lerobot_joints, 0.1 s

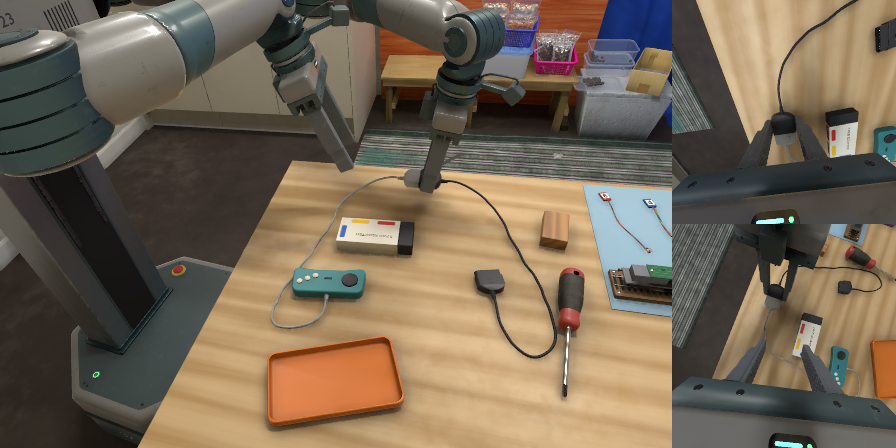R joints 96 14 -94 103 -106 80 -106, 625 51 146, 34 11 -93, 30 -96 0, 66. L joints 86 11 -90 43 94 -94 38, 755 129 55, -18 -1 -98, 10 -100 0, 42. Torso joints 655. Camera 863 -540 563, -31 67 -67, 94 34 -9
{"right_j1.pos": 96.1, "right_j2.pos": 14.0, "right_j3.pos": -94.4, "right_j4.pos": 103.4, "right_j5.pos": -105.5, "right_j6.pos": 79.5, "right_j7.pos": -105.6, "right_grip.pos": 52, "left_j1.pos": 85.6, "left_j2.pos": 10.7, "left_j3.pos": -90.0, "left_j4.pos": 43.3, "left_j5.pos": 93.8, "left_j6.pos": -94.5, "left_j7.pos": 38.3, "left_grip.pos": 33, "t1.pos": 655.0}

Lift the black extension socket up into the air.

{"right_j1.pos": 95.9, "right_j2.pos": 11.2, "right_j3.pos": -94.3, "right_j4.pos": 99.6, "right_j5.pos": -105.3, "right_j6.pos": 79.3, "right_j7.pos": -106.5, "right_grip.pos": 52, "left_j1.pos": 87.4, "left_j2.pos": 16.4, "left_j3.pos": -87.9, "left_j4.pos": 59.6, "left_j5.pos": 96.1, "left_j6.pos": -95.9, "left_j7.pos": 56.3, "left_grip.pos": 22, "t1.pos": 654.7}
